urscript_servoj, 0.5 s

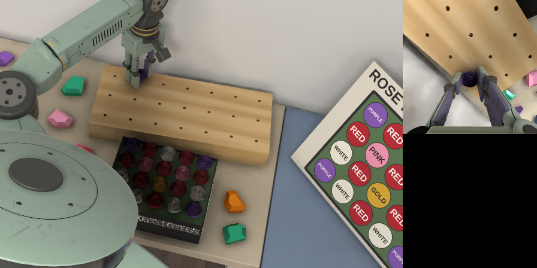R joints -66 102 85 78 79 98 95, 756 258 80, 0 0 -100, -95 31 0, 31. Torso joints 535. Base. Camera -137 -300 1261, 56 23 -79, 54 -83 13
servoj([-1.1459, 1.7806, 1.4799, 1.3556, 1.3819, 1.7059, 1.6549])
rq_move(189)
set_torso([0.535])
set_base([0.000, 0.000, 0.0000])

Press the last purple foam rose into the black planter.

servoj([-1.1387, 1.8569, 1.4226, 1.3108, 1.3257, 1.7844, 1.6761])
rq_move(206)
